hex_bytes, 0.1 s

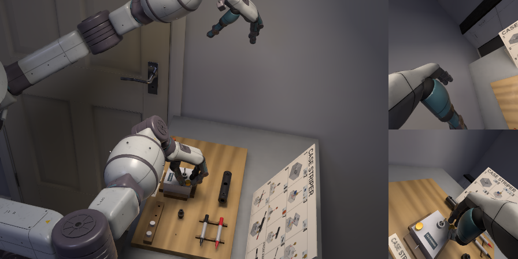R 45 1058 1055, 4 100 -1, 98 -4 17, 15, tips 21 40 153, 34 76 155, 9 76 154. L 166 680 1332, -21 93 30, -97 -15 -21, 119, tips 21 14 152, 30 -130 154, 6 -130 154. Base. Camera 1157, 4 63 78, 100 -6 0

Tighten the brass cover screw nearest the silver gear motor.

7F97FA7FF7FC814663DC8800800800800800800800800800800800800800800800000800800800800800800800800800800800800
